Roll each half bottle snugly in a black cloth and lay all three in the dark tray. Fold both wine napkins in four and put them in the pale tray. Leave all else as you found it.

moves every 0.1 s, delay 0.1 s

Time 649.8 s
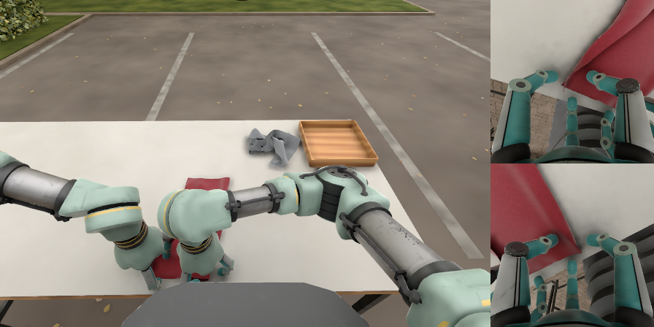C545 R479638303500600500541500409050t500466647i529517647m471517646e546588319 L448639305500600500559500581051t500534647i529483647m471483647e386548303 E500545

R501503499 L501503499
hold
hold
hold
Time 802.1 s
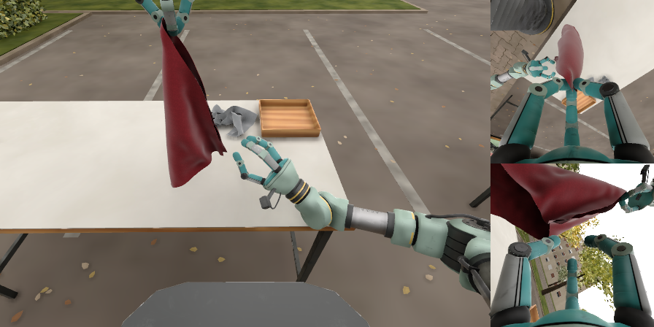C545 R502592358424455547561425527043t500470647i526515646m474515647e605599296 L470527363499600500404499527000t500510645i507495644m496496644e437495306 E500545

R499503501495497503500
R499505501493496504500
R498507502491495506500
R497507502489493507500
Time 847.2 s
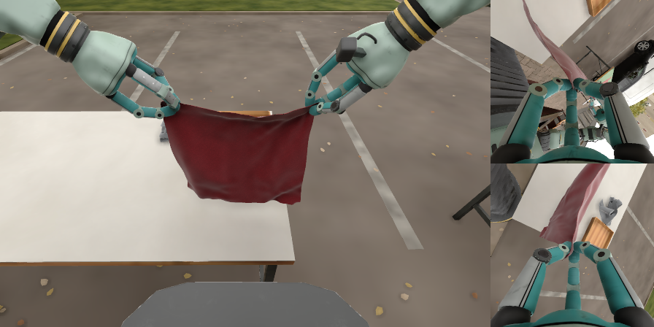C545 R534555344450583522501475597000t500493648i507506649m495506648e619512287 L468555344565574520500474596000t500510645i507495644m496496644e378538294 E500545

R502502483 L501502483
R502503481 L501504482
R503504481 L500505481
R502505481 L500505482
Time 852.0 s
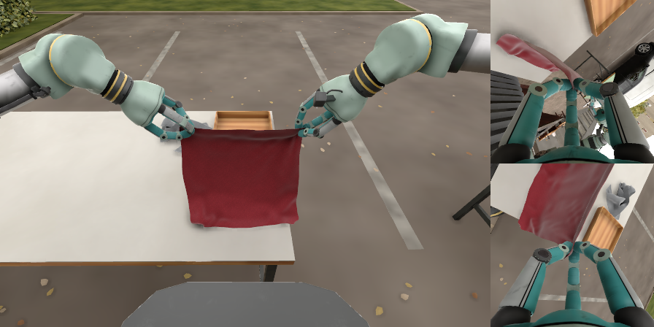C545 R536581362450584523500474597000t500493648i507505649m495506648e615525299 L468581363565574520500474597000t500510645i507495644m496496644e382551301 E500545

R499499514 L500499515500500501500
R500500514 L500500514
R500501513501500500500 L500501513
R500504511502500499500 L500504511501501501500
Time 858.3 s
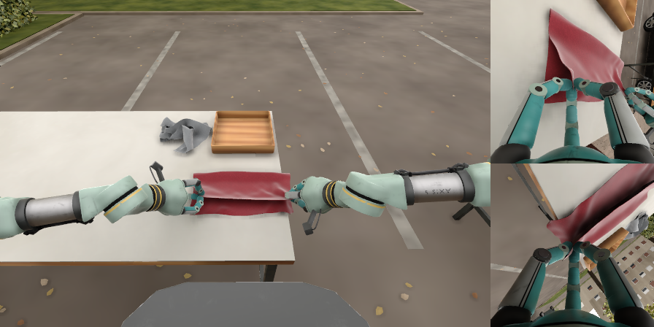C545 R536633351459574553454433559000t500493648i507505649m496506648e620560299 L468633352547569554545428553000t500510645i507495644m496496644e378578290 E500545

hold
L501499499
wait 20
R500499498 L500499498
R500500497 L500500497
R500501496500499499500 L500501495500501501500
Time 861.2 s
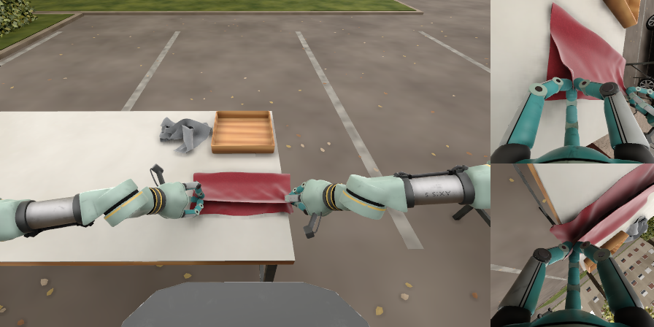C545 R536634350459575552453434558000t500493648i507505649m496506648e621560299 L468634350546571554546429553000t500510645i507495644m496496644e378579290 E500545

R500504493499497499500e502508497 L500505491499502501500
R500504494 L500504492498501501500
R500503495500498500500 L500503493499501501500
R500502496500498500500 L500501495499501501500
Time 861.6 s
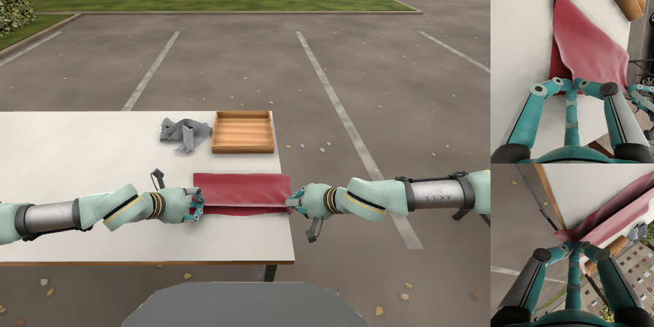C545 R536636348458576549450435558000t500493648i507505649m496506648e621563297 L468636347546572551548431554000t500510645i507495644m496496644e378579289 E500545

R500501496 L500501496
hold
hold
hold
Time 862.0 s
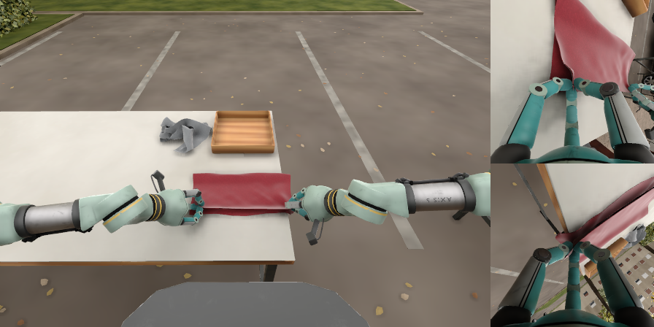C545 R536637347457576549449435557000t500493648i507505649m496506648e622563297 L468637346546573551549431554000t500510645i507495644m496496644e378579289 E500545

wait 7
Rt500515492i483489488m515487489 Lm508506495
R500498500t500508495i490493492m508491493 L501498499t500496497i496503497m503503497
R499497500t500496497i502499496m496498497 Lt500504500i504498501m494498501
R498497501t500489498i509504498m488503499 L501497500t500508501i509495502m488495502
R498496501499500499500t500488499i511505499m487504499 L501497500500500501500t500509502i510495503m488494503
R498496501 Lt500506501i507496502m492495502
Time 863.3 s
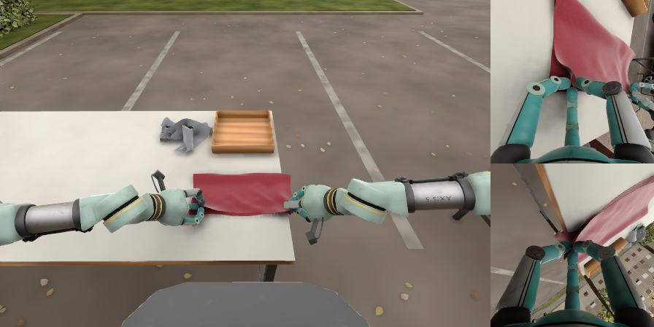C545 R535636347458577548449436557014t500484646i513508646m488507646e621562298 L468636346546573551549432554016t500517646i513492646m487493646e378579290 E500545

R498496501t500497501i504502501m495502501 L502498499
R498497501m499501501 L502498500
R499497501t500501500
R499497500
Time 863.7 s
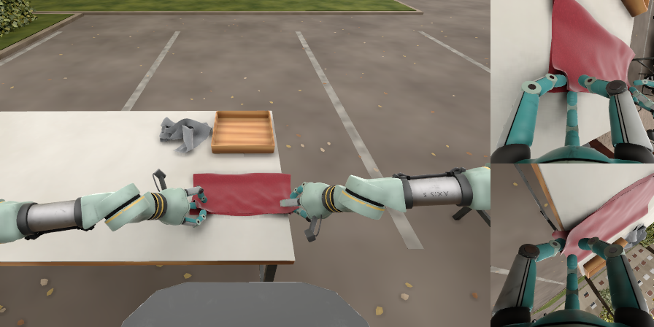C545 R535635348458577548449436558023t500481647i517510647m483510647e620561299 L469636346546573550550432554023t500520646i517490647m483490647e378579290 E500545

L500498499t500499500
hold
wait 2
R501499497 L499499498
R503499496 L497499496
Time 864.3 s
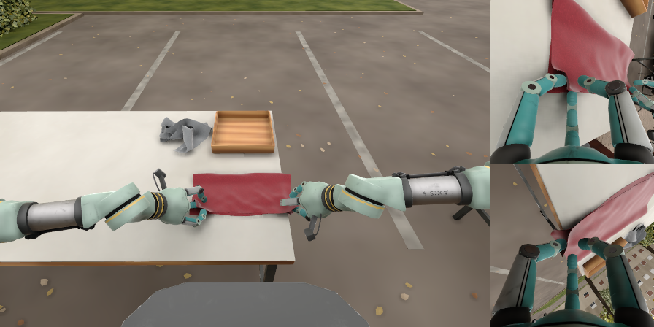C545 R535635348458577548449436558022t500481647i517510647m483510647e620561299 L469636346546573550550432554022t500519646i517490647m483490647e378579290 E500545

R506499493 L495499493
R507499491500499501500 L493498491
R509499489 L491498489
R509499488 L490498488
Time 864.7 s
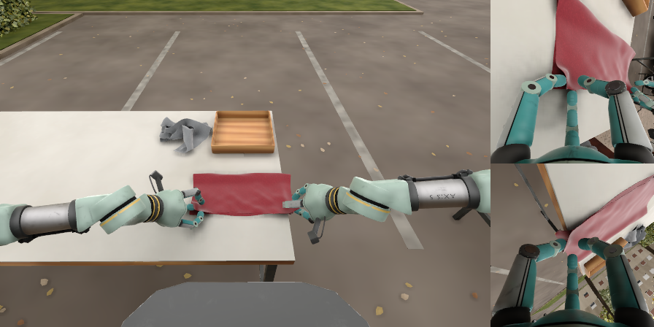C545 R537635346457577548449436557022t500481647i517510647m483510647e623561296 L467636344546573551550432554022t500519646i517490647m483490647e376578287 E500545

R510498488 L490498488
R509498489t500496500i503502500m497502500 L491498489t500505500i504498500m496498500
R509497490500500499500t500488500i509505500m490505500 L492497490499500500500t500512500i509495500m491495500
R507496491499500498500t500489500i509505500 L492496491498500501500i509495500m491495500
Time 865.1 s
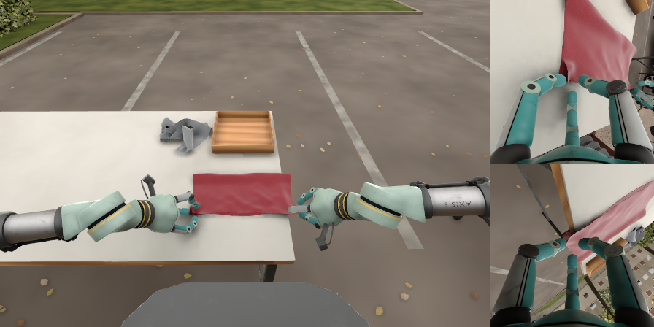C545 R540635342457577547449436557029t500477647i519511647m481511647e626561292 L463636340546573550550432554030t500523646i520488647m480488646e373577284 E500545

R507494492498500498500 L493494491497500502500
R506492492497500498500 L493492491497500503500e497487501
R507489492497500498500 L494489492497500503500
R506487492497500497500 L494487493497500502500
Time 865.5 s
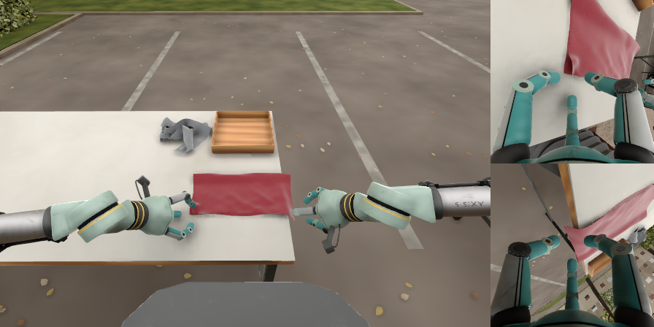C545 R543633339459579545447439559044t500470647i526515647m474515647e628558291 L460634337543576548551435556044t500531646i526485647m474485647e371574283 E500545

R506485492497500497500 L495485493497500502500
R505483493497500497500 L495483493497500502500
R505482494497500498500 L495482494497500503500
R504481494498500498500 L496481494497500503500
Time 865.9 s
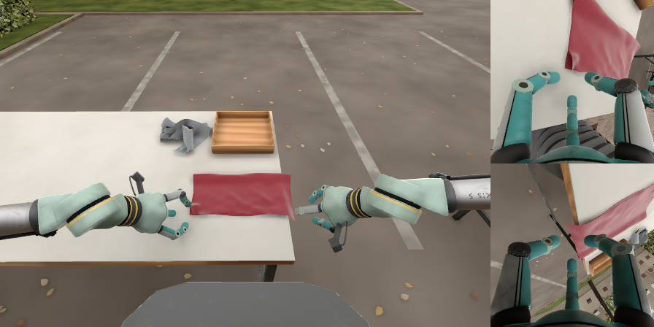C545 R545627337462582542445443561044t500470647i526515647m474515647e629552290 L458628335541579545553439559045t500531646i526485647m474485647e370569282 E500545

R503482495498500498500 L497481496
R502483496498500498500 L498483496498500502500
R501487497498500498500 L498487497
R501490498 L499490498499500501500
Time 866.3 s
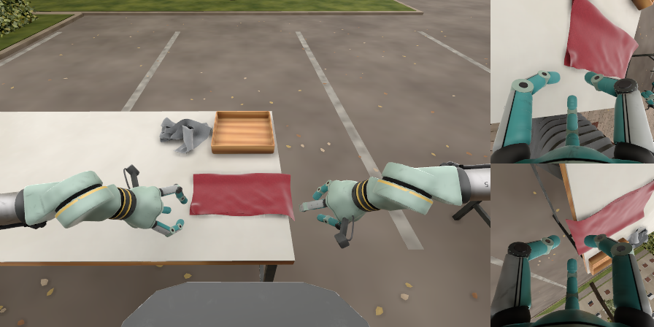C545 R546622336464584540444446563044t500470647i526515647m474515647e629547289 L457622334539582543555442560045t500531646i526485647m474485647e369565283 E500545

R500494499
hold
R500498499
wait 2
B500499501
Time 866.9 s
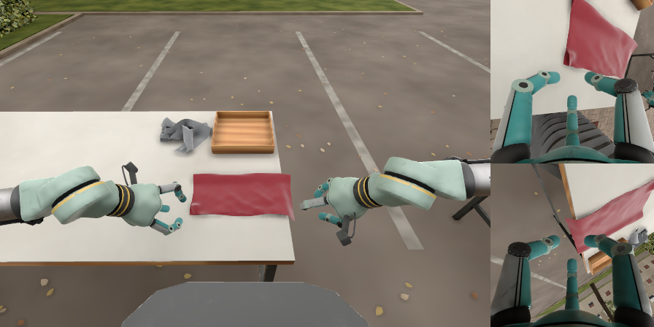C545 R546621335464585540444447563044t500470647i526515647m474515647e629546289 L457621334539582542555442561045t500531646i526485647m474485647e369565283 E500545

B500496504
B499491508
B499486513
B498481518
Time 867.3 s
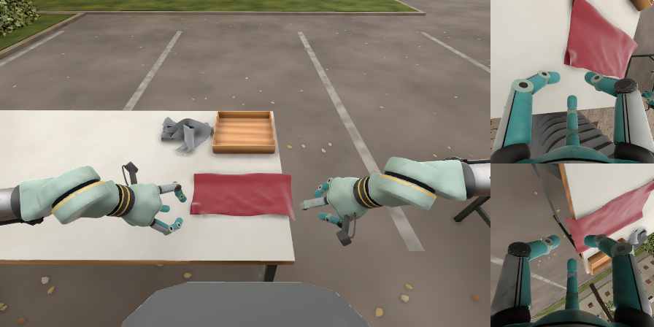C545 R547620335464585540443447563044t500470647i526515647m474515647e631546289 L458622334539582542555442561045t500531646i526485647m474485647e371565282 E500545

B498476523
L502498499 B498471527
B498467531
B497462535
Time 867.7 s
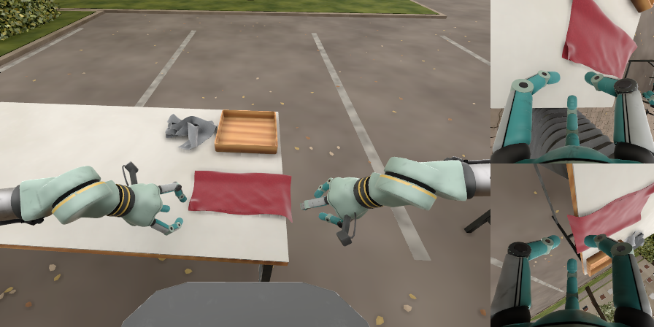C545 R546620335464585540444447563044t500470647i526515647m474515647e631546290 L458621334539582542555442561045t500531646i526485647m474485647e371565281 E500545

B497458539
B498454542
B498451546
B497447550
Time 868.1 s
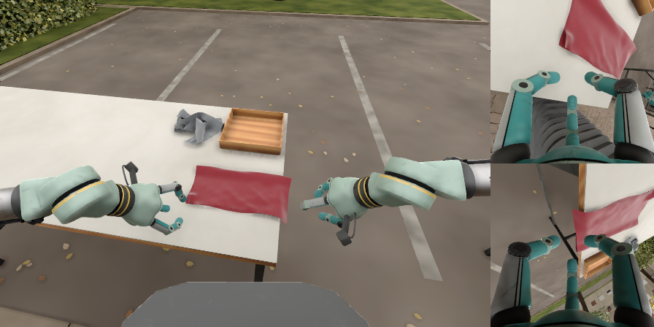C545 R546620336464585540444447563044t500470647i526515647m474515647e631546291 L457621334539582542555442561045t500531646i526485647m474485647e372565281 E500545

B497444553
B497440555
B497437558
B497435561
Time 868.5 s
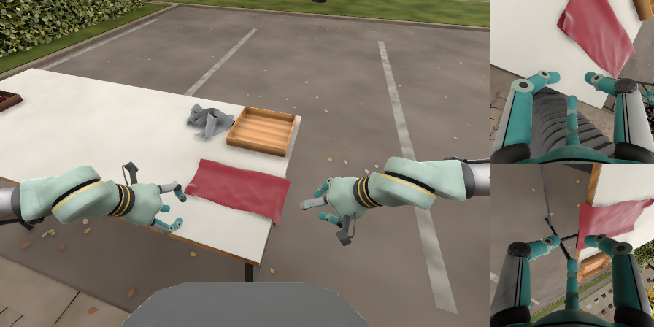C545 R546620336464585540444447563044t500470647i526515647m474515647e632546292 L457621334539582542555442561045t500531646i526485647m474485647e372565280 E500545

B498433563
B498431564
B498429566
B497428568
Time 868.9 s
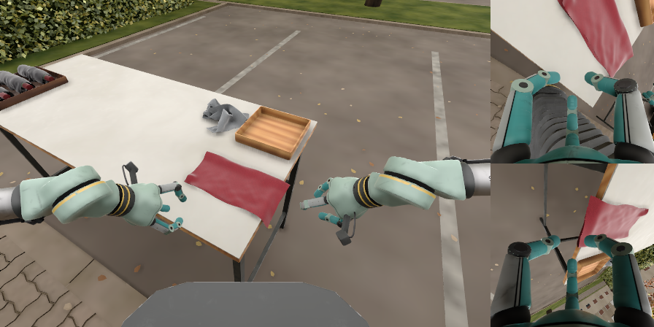C545 R546621336464585540444447563044t500470647i526515647m474515647e631546292 L457621334539582542555442561045t500531646i526485647m474485647e372565280 E500545

B497427569
B498426569
B498425569
B497425569
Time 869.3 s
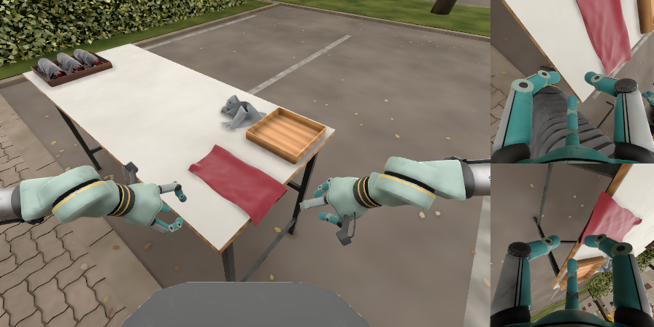C545 R546620336464585540444447563044t500470647i526515647m474515647e632546293 L457621334539582543555442561045t500531646i526485647m474485647e372565280 E500545

B497426569
B498427569
B498428568
B498429567
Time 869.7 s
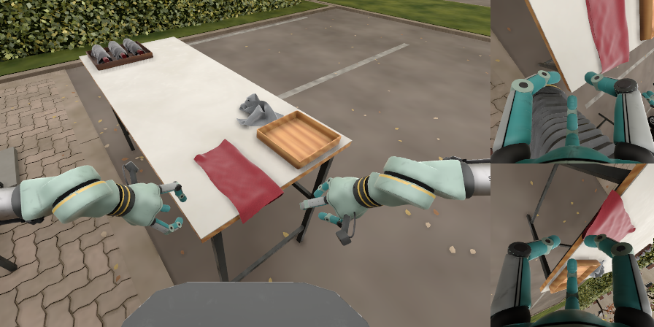C545 R546621336464584540444446563044t500470647i526515647m474515647e631546293 L457621334539582543555442561045t500531646i526485647m474485647e372565280 E500545

B497430565
B497432563
B498434561
B498437559
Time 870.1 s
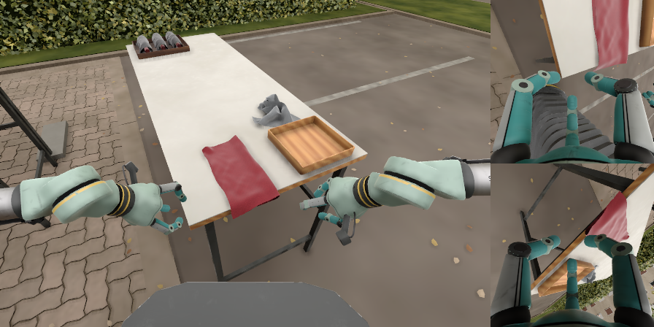C545 R546621336464584540444446563044t500470647i526515647m474515647e631546292 L457621334539582542555442561045t500531646i526485647m474485647e371565280 E500545

B497440557
B497443554
B497446550
B497450547
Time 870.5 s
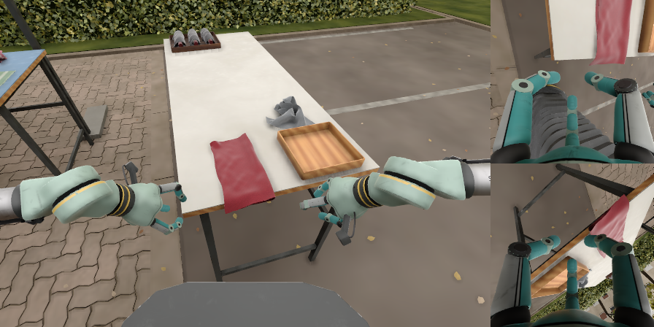C545 R546621336464584540444447563044t500470647i526515647m474515647e630546291 L457621334539582542555442561045t500531646i526485647m474485647e371565281 E500545

B498453543
B498457540
B498462536
B498466532
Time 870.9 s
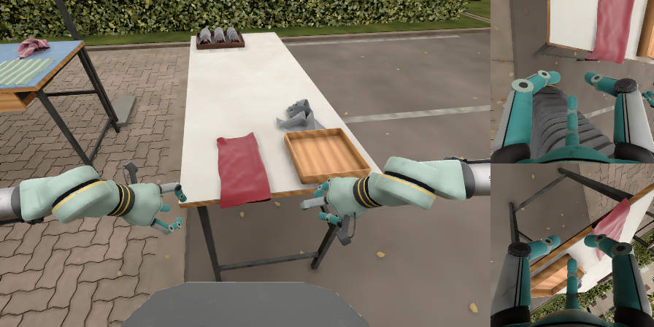C545 R546621336464584540444446563044t500470647i526515647m474515647e629546291 L457621334539582542555443561045t500531646i526485647m474485647e370565281 E500545

B498470527
B498475523
B498480519
B498485515
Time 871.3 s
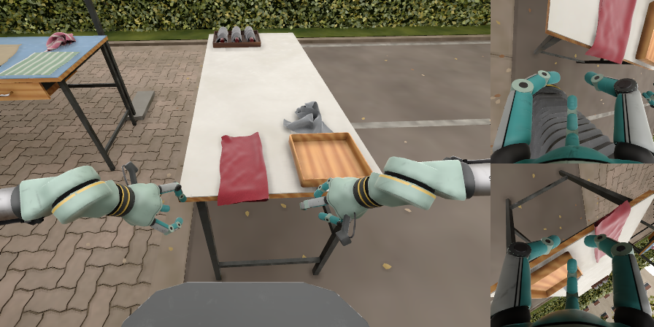C545 R546621336464584540444446563044t500470647i526515647m474515647e629546290 L457621334539582542555443561045t500531646i526485647m474485647e369565282 E500545

B499490510
B500494505
hold
hold
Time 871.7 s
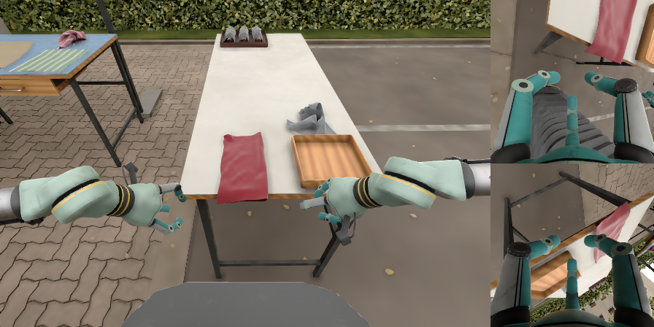C545 R546621336464584540444446563044t500470647i526515647m474515647e629546289 L457621334539582542555442561045t500531646i526485647m474485647e369565283 E500545

hold
hold
hold
hold
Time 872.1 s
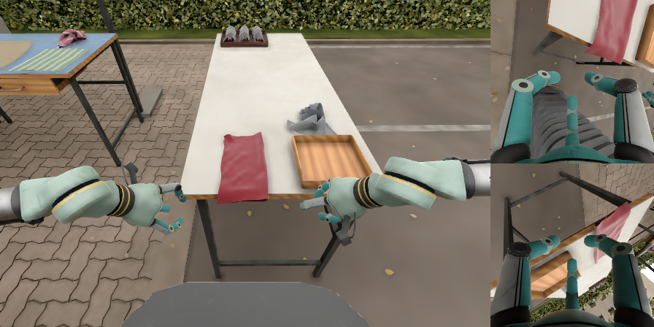C545 R546621335464585540444447563044t500470647i526515647m474515647e629546289 L457621334539582542555442561045t500531646i526485647m474485647e369565283 E500545

R498499500t500496500i503502500m497502500 L504500500500499499500t500504500i504498500m496498500
R495499502t500488500i511506500m490506500 L507501500499497498500t500513500i511494500m489494500
R491499503501499501500t500486500i513507500m488507500 L512503501498495496500t500520500i518490500m482490500
R489499504 L516504502497493495500t500517500i516491500m484491500
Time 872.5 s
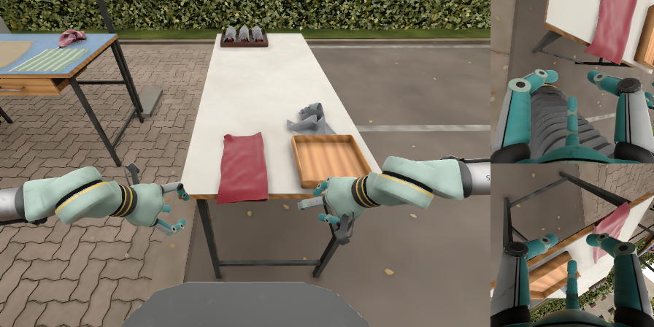C545 R545621336464584540444446563063t500460647i534519647m466519647e628546291 L459622334539581543552442563066t500542646i535480647m465480647e371566285 E500545

R487500505502499501500 L520505503496491493500
R485501507502499501500 L523506504496490492500
R484502507502499502500 L524507505496489491500
R484502508 L524508506496488491500
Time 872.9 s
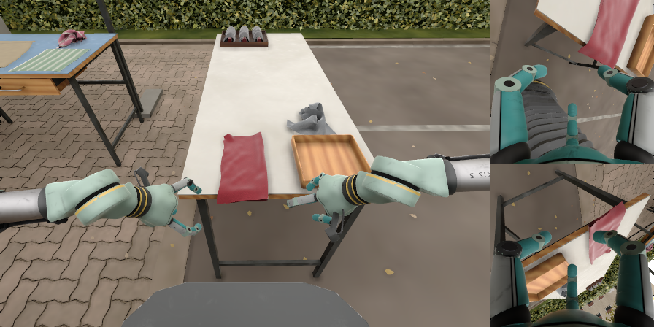C545 R539621339462583541444444561073t500455647i539522647m462522647e625548295 L467625336542580543538441571088t500552646i545474647m455474647e376572290 E500545

R485503507502499502500 L522508506495488491500
R486503506 L520508507495488491500
R488503506502499502500 L518508508495488491500
R489503505502499502500 L518508508496489491500
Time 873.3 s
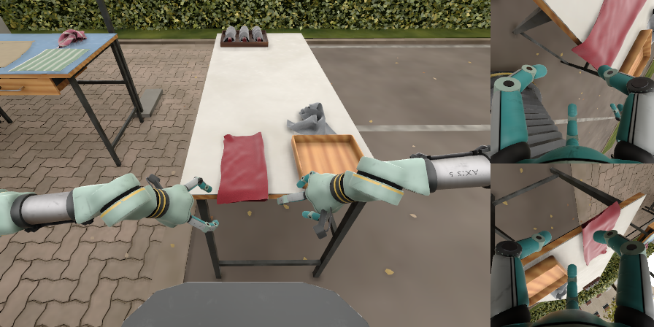C545 R534623342460581542444442559073t500455647i539522647m461522647e621550299 L475628339544578545520443580088t500552646i545474647m455474647e381579294 E500545

R490504505502499502500 L516509509496489491500e513516506
R491504505502499502500 L514509509496489491500
R493505505 L512509510495488491500
R494505505502499501500 L510509509495488491500
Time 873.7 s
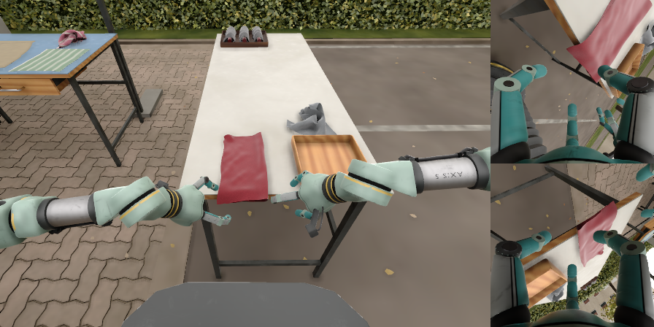C545 R531625344458579543445439557073t500455647i539522647m461522647e619553301 L480632342546575547502447585088t500552646i545474647m455474647e386585295 E500545

R495505504503499502500 L509509511496489490500
R496506503503499503500 L507510512496489490500
R497507503503499503500 L505510513496489489500
R498508502503499503500 L505510514496489489500
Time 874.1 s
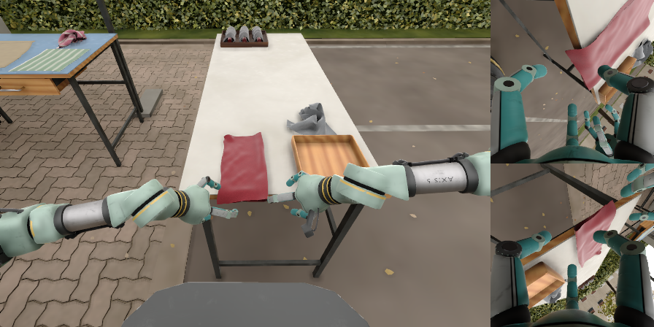C545 R529627346455577545446436555073t500455647i539522647m461522647e619557301 L484636347549572549483453587088t500552646i545474647m455474647e389592294 E500545

R498509503504499503500 L504511515496490489500
R498510503504500504500 L505510516497490490500
R497511504504500504500 L506509516497491491500
R496512504504500504500 L508507516498493493500
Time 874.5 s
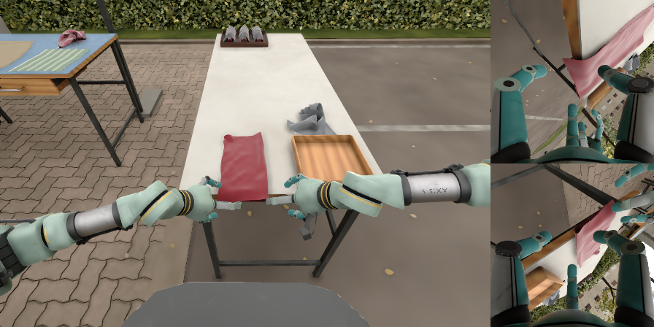C545 R528631348451573548449431551073t500455647i539522647m461522647e619563299 L485640353552568552466460585088t500552646i545474647m455474647e392599292 E500545

R494512504504499504500e499525496 L510505514499496496500
R494511504504500504500e500530493 L511503512e514503510
R496509503503500503500e501529491 L510502510
R497506502503500502500e501525491 L508500507
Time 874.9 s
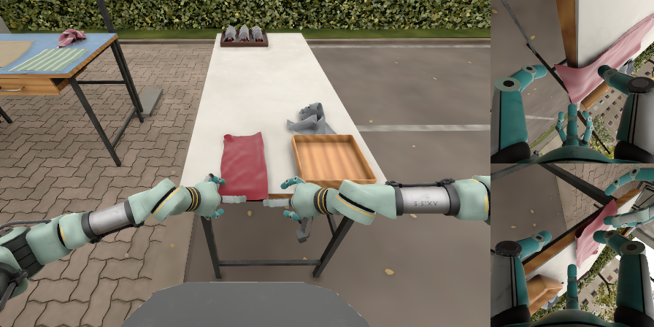C545 R526636349448568551451427548073t500455647i539522647m461522647e619572297 L489641358552567553462463585088t500552646i545474647m455474647e396601294 E500545

Re500517494 L505500503
R499501499
hold
hold
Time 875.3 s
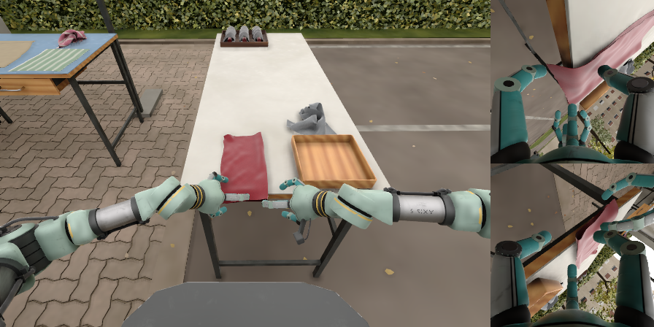C545 R526637350447567552452426547073t500455647i539522647m461522647e620576295 L490642360552567553462463585088t500552646i545474647m455474647e397601295 E500545

L502499502t500503500i502499500m498499500
L504498505i503498500m497498500
L507498508t500503500
L509498509
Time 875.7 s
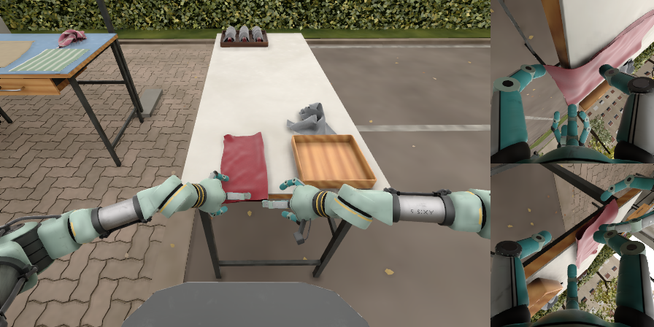C545 R526637350447567552452426547073t500455647i539522647m461522647e620577295 L492642361552567553462463585093t500555646i548473647m452473647e399601297 E500545

L509498509
L508498508
L506498506
L505497504t500497500i498501500m502501500
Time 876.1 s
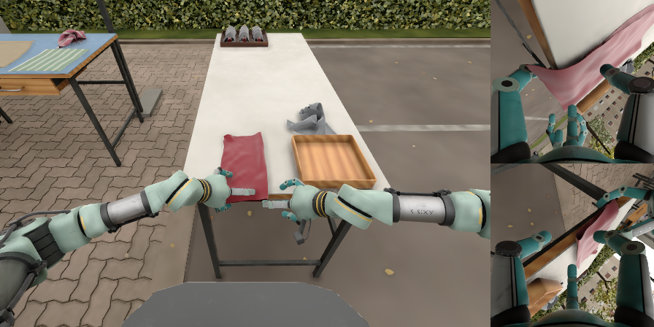C545 R526637350447567552452426547073t500455647i539522647m461522647e620577295 L495642365552567553462463585095t500555646i548472647m452472647e402601299 E500545

L502497501t500496500i496502500m504502500
L499497499i498501500m503502500
L498497497t500499500m501501500
L497497496t500495500i494503500m506503500
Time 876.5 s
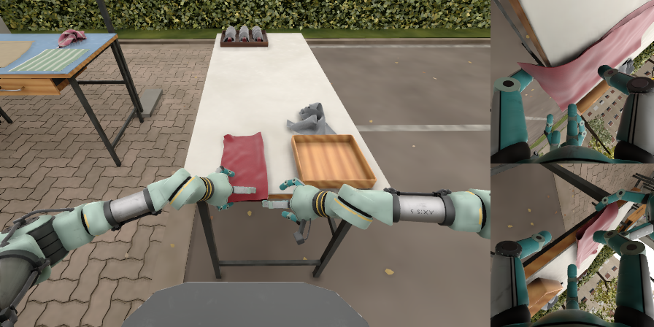C545 R526637350447567552452426547073t500455647i539522647m461522647e620576295 L495641365552567553462463585088t500552646i546474647m455474647e403601300 E500545

L498497496t500497500i498501500m503502500
L498497496t500495500i496502500m504502500
L498497496t500499500i499501500m501501500
L498497496t500496500i494504499m506503499
